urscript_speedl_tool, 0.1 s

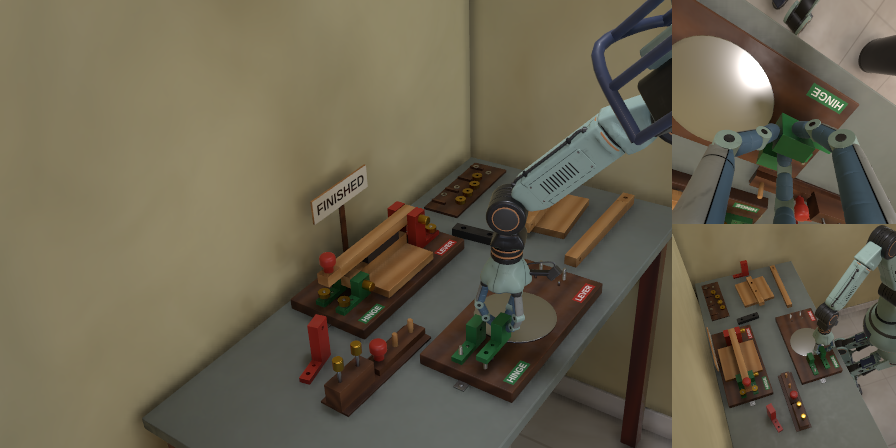R 235 1051 1299, -2 100 -2, -63 -3 -78, 19, tips 0 -14 145, 16 9 146, -16 10 146. Base. Camera 1150, -5 52 85, 100 9 0

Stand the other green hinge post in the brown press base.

speedl(in_tool([0.002, -0.001, 0.044, 0.00, 0.00, 0.00]), a=5)
rq_move(249)
set_thumb([0.000, 0.000, 0.000])
set_index([0.000, 0.000, 0.000])
set_middle([0.000, 0.000, 0.000])
set_base([0.000, 0.000, 0.00])
